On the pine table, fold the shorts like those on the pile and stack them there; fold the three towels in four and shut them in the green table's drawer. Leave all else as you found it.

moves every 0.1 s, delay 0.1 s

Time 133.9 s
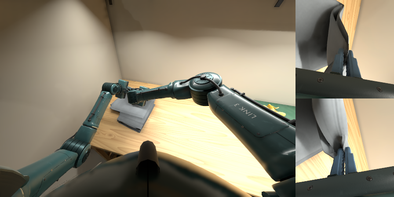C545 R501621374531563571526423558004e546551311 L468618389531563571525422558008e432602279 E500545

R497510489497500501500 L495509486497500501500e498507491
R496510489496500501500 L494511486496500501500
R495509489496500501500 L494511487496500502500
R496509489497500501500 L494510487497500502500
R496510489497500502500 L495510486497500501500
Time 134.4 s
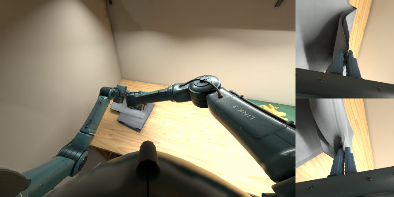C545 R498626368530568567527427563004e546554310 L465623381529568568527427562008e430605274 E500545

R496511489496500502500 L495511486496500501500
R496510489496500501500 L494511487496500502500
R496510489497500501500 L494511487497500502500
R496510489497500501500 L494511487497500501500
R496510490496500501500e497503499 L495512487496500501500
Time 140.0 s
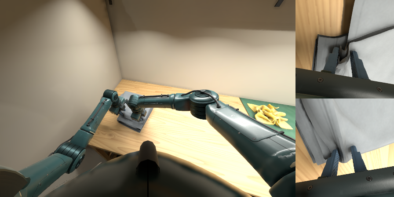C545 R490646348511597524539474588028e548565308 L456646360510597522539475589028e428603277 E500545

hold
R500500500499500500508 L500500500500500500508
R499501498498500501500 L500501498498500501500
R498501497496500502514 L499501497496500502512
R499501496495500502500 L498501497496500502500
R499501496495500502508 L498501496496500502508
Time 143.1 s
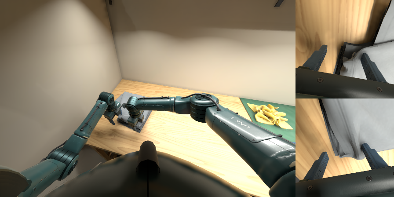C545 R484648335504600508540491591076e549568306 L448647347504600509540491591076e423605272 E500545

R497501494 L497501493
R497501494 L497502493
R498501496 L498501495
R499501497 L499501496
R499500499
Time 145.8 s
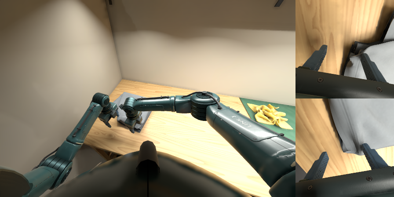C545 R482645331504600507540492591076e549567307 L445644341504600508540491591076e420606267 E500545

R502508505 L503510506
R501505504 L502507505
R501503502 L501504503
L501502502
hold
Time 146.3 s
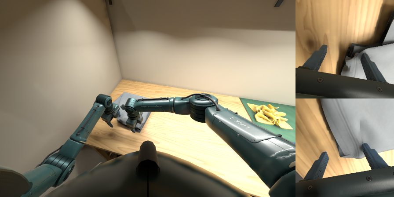C545 R483647333504600508540491591076e548568306 L446648343504600508540491591076e421606268 E500545

hold
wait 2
R500502500 L500501500
L500502500
L500503500
R501502500 L500503500
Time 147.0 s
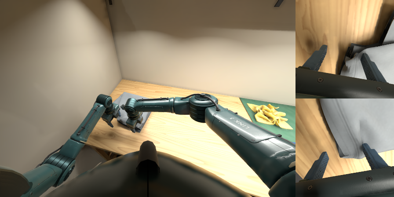C545 R483647333504600508540491591076e548568306 L446648344504600509540491591076e421606268 E500545

L500503500
hold
hold
hold
R500503500
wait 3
R501494499 L500495500
R501485499 L500487500
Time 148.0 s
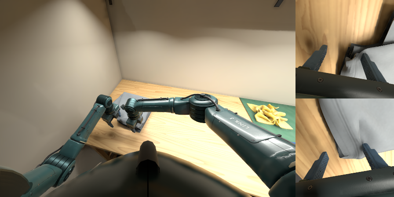C545 R483647333504600508540491591076e549568307 L446648344504600509540490591076e421606268 E500545

R500473500 L500477500499499500500
R502465498499501500497 L499471500499498500500
R511467494499503501497 L497474497498495500500
R520473491498505501500 L496480493498492501497
R527479488498505501500e533488503 L495486491498493501500
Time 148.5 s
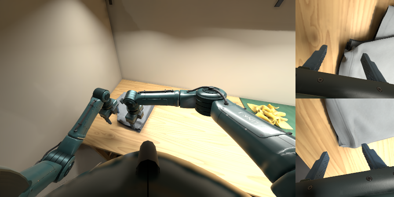C545 R486632331503600507543493590073e558561310 L446635342503600507534492594075e420604271 E500545

R531485485498504501500e537491500 L494490490498494501500
R533490485498504501500e538493497 L493493490498495500500
R534492485498504500500 L493495490498495500500e493499496
R534493485498503500500 L493496490498495501500e489498496
R534494484499502500500 L493497489498496501500e489499495
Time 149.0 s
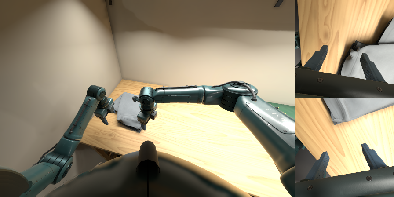C545 R504625323502600504550496587073e578557308 L442631337502600504524496597073e417604269 E500545

R535496484499502500500 L493497489499497500500e491500493
R535497485498502500500 L493497489499497500500e491500493
R534497485498502500500 L493498489499497500500e489498494
R534497485499502500497 L493499489499497500497e488497494
R534498485499502500500 L493499490499497500497e488496494
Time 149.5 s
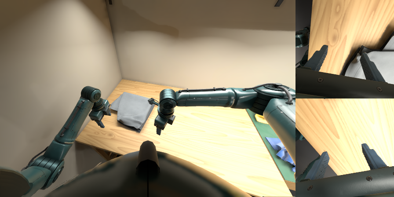C545 R523622314501600502553498585073e598554300 L438629331501600502517498598073e411603265 E500545

R535499484499502500500 L493499490499497500500e488496494
R535499484499502500500 L493499489499497500500e489497493
R535499484499502501500 L493499489499498500500e490498492
R535500484 L493500489499498500500e491497492
R533500485499501500500 L493500490499497501500e491497492
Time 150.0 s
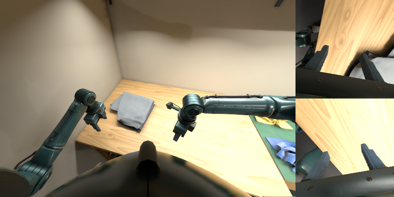C545 R543621306500600500557500582070e616551285 L434629325501600500512500599070e405602260 E500545

R524500489499502500500 L495500493e492497495
R515500494 L497500496499499500500e492497498
R507500498 L498500498
R502500500
hold
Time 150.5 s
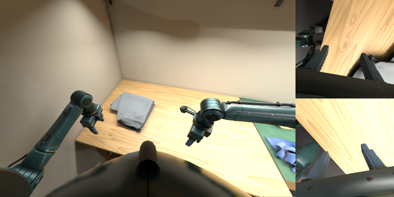C545 R552621301499600500558501582070e622550277 L432628322500600499510501600070e402600259 E500545

hold
B499499500
B499496499
B499492499
L501500500 B498488498
B497484497
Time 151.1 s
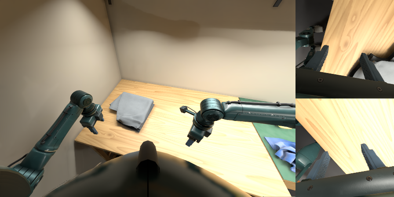C545 R552621301500600499558501581070e623550277 L432628322500600499510501600070e403600259 E500545

B497480496
B496476496
B495473496
B495471495
B495469495
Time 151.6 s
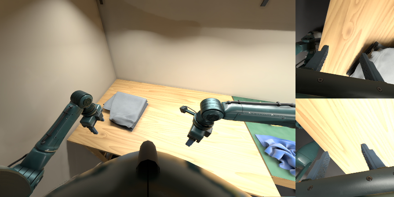C545 R552621301499600499558501582070e624550277 L432629322500600499510501600070e404600259 E500545

B494466494
B494464494
B494464494
B494464494
B494463494
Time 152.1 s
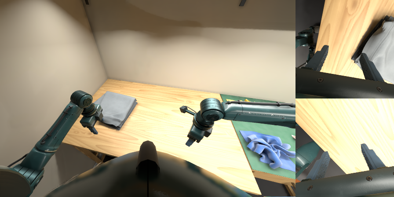C545 R552621301499600499558501582070e624550277 L432628322500600499510501600070e404600259 E500545

B494463494
B494465494
B494466494
B494468494
B495470495
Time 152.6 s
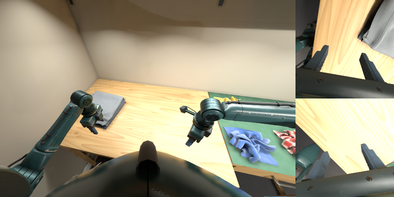C545 R552621301499600499558501582070e624550277 L432629322500600499510501600070e404600259 E500545

B496473496
B496475496
B496479496
B497483497
B498487498
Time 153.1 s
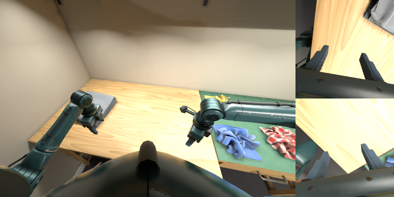C545 R552621302499600499558501582070e622550277 L432628322500600499510501600070e402600259 E500545

B498490498
B499494499
hold
hold
B500499500
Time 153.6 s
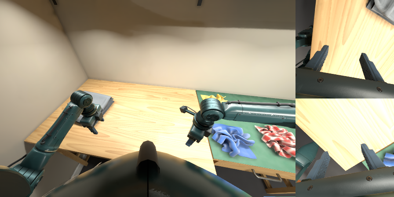C545 R552621301499600499558501582070e622550277 L432628322500600499510501600070e402600259 E500545

B500497499
B499496499
B499496499
B499495499
B499494499
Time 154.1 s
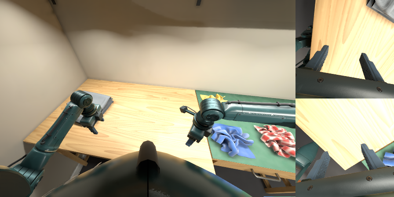C545 R552621302499600499558501582070e622550277 L432628322500600499510501600070e402600259 E500545

B499493499
B499493499
B499492499
B498491499
B498491498
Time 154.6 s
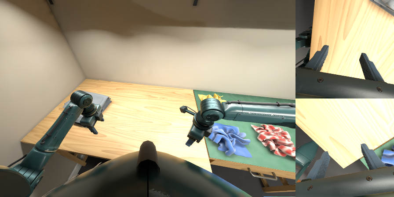C545 R552621301500600499558501582070e623550277 L432629322500600499510501600070e403600259 E500545

B499491498
B499491498
B498490499
B498490499
B498489498
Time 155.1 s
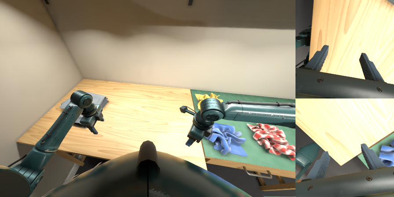C545 R552621301499600499558501582070e622550277 L432629322500600499510501600070e402600259 E500545

R500500500 B498489498
B499490498
B499490498
B498490498
B498490499
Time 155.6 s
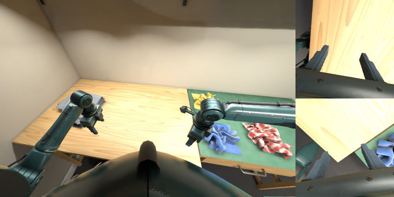C545 R552621301499600499558501582070e623550277 L432629322500600499510501600070e403600259 E500545

B498491499
B499491498
B499492498
B499492499
B499493499
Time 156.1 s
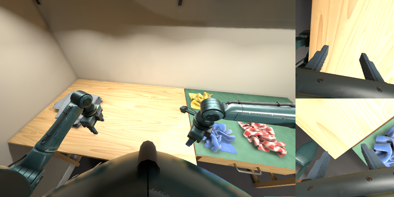C545 R552621301499600499558501582070e622550277 L432628322500600499510501600070e402600259 E500545

B499493499
B499494499
B499495499
B499496499
B499496499
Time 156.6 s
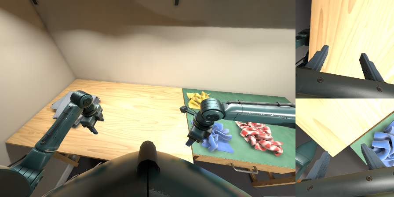C545 R552621301499600499558501582070e622550277 L432628322500600499510501600070e402600259 E500545

hold
B500498500
hold
hold
hold
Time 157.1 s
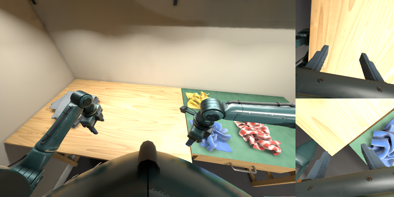C545 R552621301499600499558501582070e622550277 L432628322500600499510501600070e402600259 E500545

hold
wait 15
B496497497
B487490489
B476483480
B466477473
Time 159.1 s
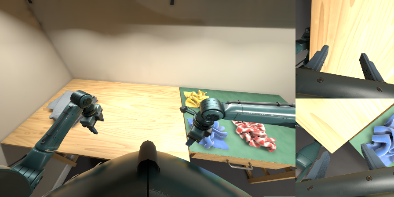C546 R553621301500600499558501581070e622550277 L432629322500600499510501600070e402600258 E500545

B460473469
B459471468
B463473470
B469478475
B478485482
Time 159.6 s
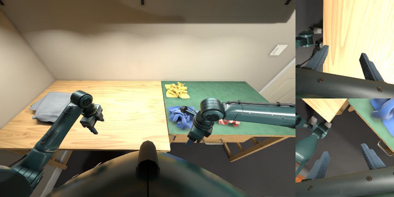C545 R552621302499600500558501582070e621550278 L432628322500600499510501600070e401601259 E500545

B490493491
B498498498
B501497501
B501493501
B501489500
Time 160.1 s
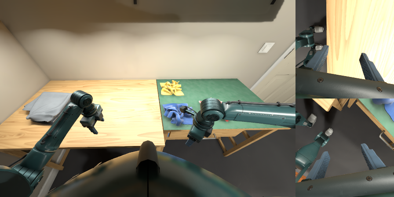C545 R552621301500600499558501582070e622550277 L432629322500600499510501600070e402600259 E500545

B500486499
B500483500
B500480500
B500477500
B501475500
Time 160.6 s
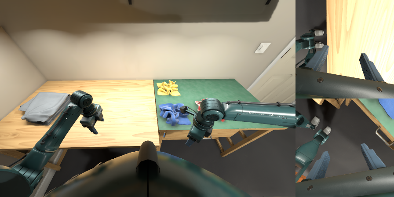C545 R552621301500600499558501581070e622550277 L432629322500600499510501600070e402600259 E500545

B501473500
B501470499
B500468499
B501466500
B501465500
